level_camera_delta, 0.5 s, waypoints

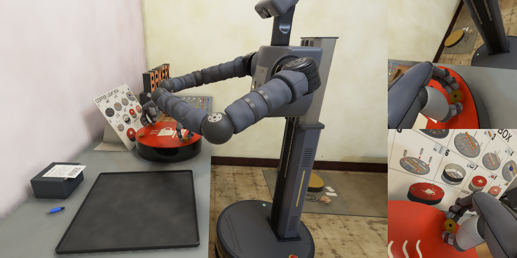R -228 400 1087, -1 100 1, -85 -1 53, 24, tips 15 26 124, 24 64 125, 6 65 125, -10 41 56, -22 41 51. L -36 399 901, 1 100 1, -77 1 -64, 24, tips 14 -25 125, 24 -64 125, 6 -63 125, -10 -43 56, -22 -42 51. Base. Camera 504, 0 37 93, 100 0 0

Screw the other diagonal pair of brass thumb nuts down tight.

R502500499500388500503t500499500i500502500m500503500r500500501l500499501 L498500499500389501504t500500500i500496500m500495500r500500504l500500503 B500500500
